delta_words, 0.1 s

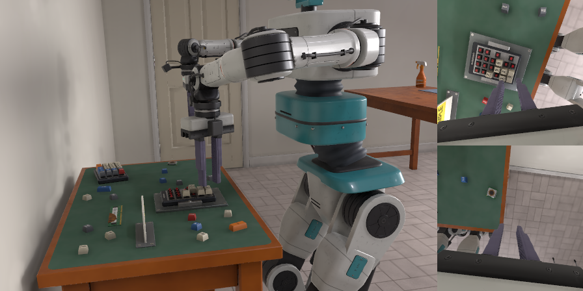R -103 269 1592, 0 100 0, -15 0 99, 33. L -36 338 1098, -1 100 2, 83 0 56, 31. Base. Camera 1181, -1 22 98, 100 4 0

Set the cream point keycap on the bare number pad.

R right 0 L right 8 up 1 near 19 tipaway 1 ccw 25 tipleft 1 B500500500
